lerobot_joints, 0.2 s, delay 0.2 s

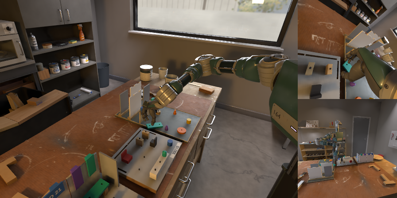R joints 63 62 -82 110 38 -90 106, 515 -306 101, -1 1 -100, 59 -80 -2, 36, tips 15 21 124, 24 72 126, 6 72 125, -10 40 66, -21 39 60. Torso joints 799. Base. Camera 536 458 656, -2 -87 -49, -100 1 2
{"j1.pos": 63.1, "j2.pos": 61.5, "j3.pos": -81.6, "j4.pos": 110.2, "j5.pos": 37.5, "j6.pos": -89.7, "j7.pos": 105.9, "grip.pos": 38, "thumb_x.pos": 14.9, "thumb_y.pos": 21.3, "thumb_z.pos": 124.4, "index_x.pos": 24.0, "index_y.pos": 72.4, "index_z.pos": 125.5, "middle_x.pos": 6.3, "middle_y.pos": 72.3, "middle_z.pos": 125.2, "ring_x.pos": -10.0, "ring_y.pos": 40.3, "ring_z.pos": 65.9, "little_x.pos": -21.2, "little_y.pos": 39.0, "little_z.pos": 59.7, "t1.pos": 798.7, "forward.pos": 0.0, "left.pos": 0.0, "turn_left.pos": 0.0}

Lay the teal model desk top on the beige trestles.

{"j1.pos": 57.8, "j2.pos": 65.9, "j3.pos": -80.4, "j4.pos": 109.0, "j5.pos": 38.0, "j6.pos": -89.1, "j7.pos": 116.7, "grip.pos": 58, "thumb_x.pos": 14.9, "thumb_y.pos": 11.3, "thumb_z.pos": 124.4, "index_x.pos": 24.0, "index_y.pos": 82.4, "index_z.pos": 125.5, "middle_x.pos": 6.3, "middle_y.pos": 82.3, "middle_z.pos": 125.2, "ring_x.pos": -10.2, "ring_y.pos": 39.9, "ring_z.pos": 66.4, "little_x.pos": -20.7, "little_y.pos": 39.1, "little_z.pos": 60.0, "t1.pos": 798.7, "forward.pos": 0.0, "left.pos": -0.1, "turn_left.pos": 0.0}
